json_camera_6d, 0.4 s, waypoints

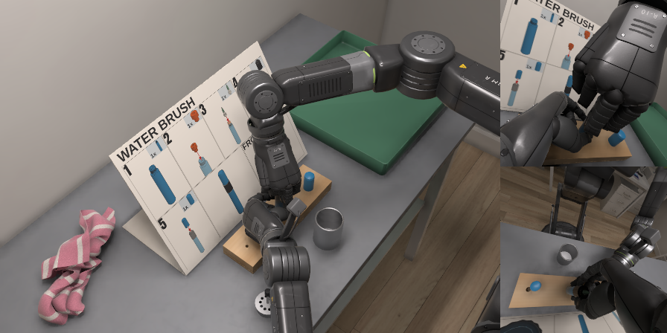R 62 33 1117, -5 38 92, 40 86 -33, 19, tips 15 30 124, 23 63 125, 6 65 125, -10 40 62, -21 39 56. L 58 71 1157, 43 -26 86, 87 36 -33, 7, tips 15 -30 124, 17 -61 126, 6 -43 71, -10 -40 63, -21 -40 57. Camera 1008, -2 -64 -76
{"right": {"position": [0.062, 0.033, 1.117], "rotation": [0.917, -0.349, 0.194, 0.396, 0.856, -0.332], "gripper": 0.019, "thumb": [0.015, 0.030, 0.124], "index": [0.023, 0.063, 0.125], "middle": [0.006, 0.065, 0.125], "ring": [-0.010, 0.040, 0.062], "little": [-0.021, 0.039, 0.056]}, "left": {"position": [0.058, 0.071, 1.157], "rotation": [0.227, -0.896, -0.383, 0.872, 0.362, -0.330], "gripper": 0.007, "thumb": [0.015, -0.030, 0.124], "index": [0.017, -0.061, 0.126], "middle": [0.006, -0.043, 0.071], "ring": [-0.010, -0.040, 0.063], "little": [-0.021, -0.040, 0.057]}}

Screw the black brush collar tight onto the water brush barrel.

{"right": {"position": [0.060, 0.032, 1.118], "rotation": [0.859, 0.340, -0.383, -0.460, 0.840, -0.288], "gripper": 0.004, "thumb": [0.017, 0.049, 0.118], "index": [0.022, 0.054, 0.123], "middle": [0.005, 0.055, 0.121], "ring": [-0.010, 0.040, 0.058], "little": [-0.021, 0.040, 0.053]}, "left": {"position": [0.059, 0.070, 1.157], "rotation": [0.227, -0.895, -0.383, 0.872, 0.362, -0.330], "gripper": 0.000, "thumb": [0.017, -0.048, 0.118], "index": [0.019, -0.040, 0.117], "middle": [0.006, -0.044, 0.067], "ring": [-0.010, -0.040, 0.059], "little": [-0.021, -0.040, 0.054]}}
